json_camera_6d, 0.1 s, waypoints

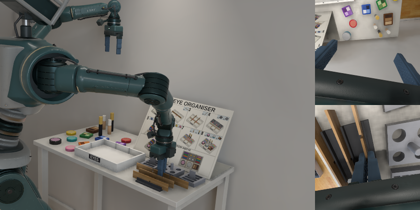R 15 265 1389, -7 97 22, 61 -13 78, 4. L -220 -268 1742, -7 97 23, -56 -23 80, 110. Base. Camera 604, 7 -97 -23
{"right": {"position": [0.015, 0.265, 1.389], "rotation": [-0.786, -0.193, 0.588, 0.615, -0.134, 0.777], "gripper": 0.004}, "left": {"position": [-0.220, -0.268, 1.742], "rotation": [-0.827, 0.075, -0.557, -0.558, -0.226, 0.799], "gripper": 0.110}, "base": [0.000, 0.000, 0.000]}

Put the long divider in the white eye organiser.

{"right": {"position": [0.016, 0.266, 1.388], "rotation": [-0.787, -0.185, 0.589, 0.614, -0.137, 0.777], "gripper": 0.000}, "left": {"position": [-0.220, -0.267, 1.742], "rotation": [-0.827, 0.075, -0.557, -0.558, -0.226, 0.799], "gripper": 0.110}, "base": [0.000, 0.000, 0.000]}
